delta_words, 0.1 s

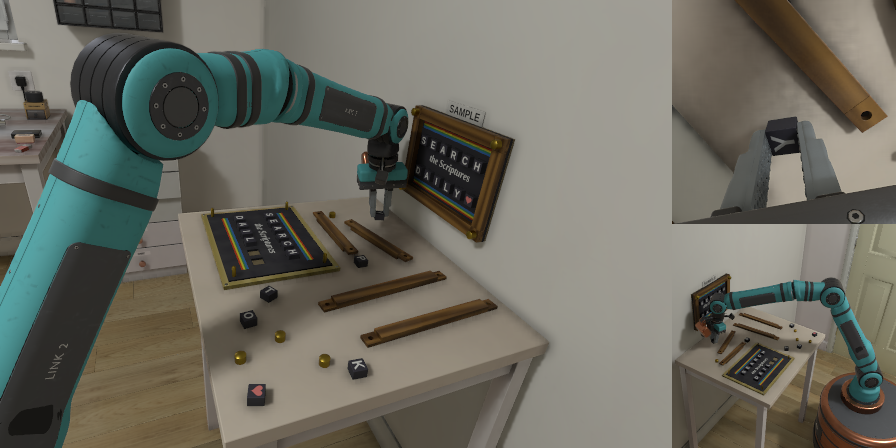R 147 414 917, 9 99 10, -99 10 -11, 22. Camera 1246, 4 45 89, 100 -9 0

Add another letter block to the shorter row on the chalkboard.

R left 53 up 15 near 33 ccw 3 close 22
